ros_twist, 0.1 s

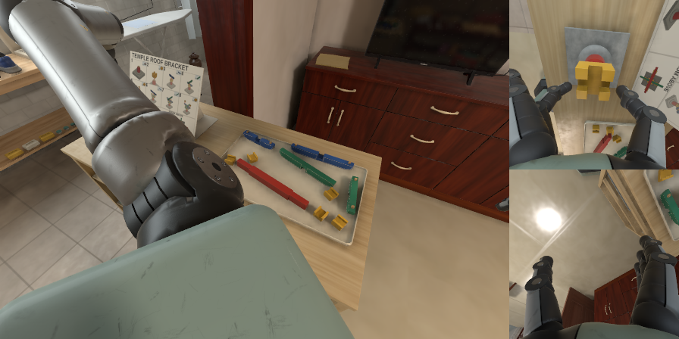R 591 -12 294, 0 0 -100, 0 100 0, 126, tips 0 -75 145, 23 74 147, 0 74 147, -23 74 147. L -45 837 163, -1 -2 -100, 80 60 -2, 68, tips 0 44 145, 23 -102 130, 0 -42 147, -23 -102 130. Base. Head 65 48. Camera 86 76 600, 28 60 -75, 91 -42 0

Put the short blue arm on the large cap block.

right_twist: {linear: {x: 0.000, y: 0.000, z: 0.000}, angular: {x: 0.00, y: 0.00, z: 0.00}}
right_gripper: {position: 0.126}
right_thumb: {thumb_x: 0.000, thumb_y: 0.000, thumb_z: 0.000}
right_index: {index_x: 0.000, index_y: 0.000, index_z: 0.000}
right_middle: {middle_x: 0.000, middle_y: 0.000, middle_z: 0.000}
right_ring: {ring_x: 0.000, ring_y: 0.000, ring_z: 0.000}
left_twist: {linear: {x: 0.087, y: -0.044, z: 0.166}, angular: {x: 0.01, y: 0.02, z: -0.08}}
left_gripper: {position: 0.051}
left_thumb: {thumb_x: 0.000, thumb_y: -0.032, thumb_z: 0.000}
left_index: {index_x: 0.000, index_y: 0.000, index_z: 0.000}
left_middle: {middle_x: 0.000, middle_y: 0.032, middle_z: 0.000}
left_ring: {ring_x: 0.000, ring_y: 0.000, ring_z: 0.000}
cmd_vel: {linear: {x: 0.000, y: 0.000}, angular: {z: 0.00}}
head: {pan: 0.00, tilt: 0.00}
